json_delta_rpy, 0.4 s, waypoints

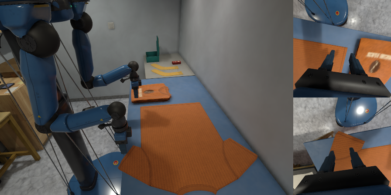R 280 -230 928, 0 0 -100, 0 100 0, 47. L 334 255 927, 0 0 -100, 0 100 0, 47. Base. Camera 399 -738 1528, 1 84 -54, 100 -5 -6

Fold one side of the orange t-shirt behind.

{"right": {"position": {"x": -0.5, "y": -0.2, "z": -48.8}}, "left": {"position": {"x": 6.2, "y": 0.0, "z": -46.7}, "rotation": {"roll": 0.4, "pitch": -2.4, "yaw": 1.9}}, "base": {"forward": 0.0, "left": -0.2, "turn_left": 0.0}}
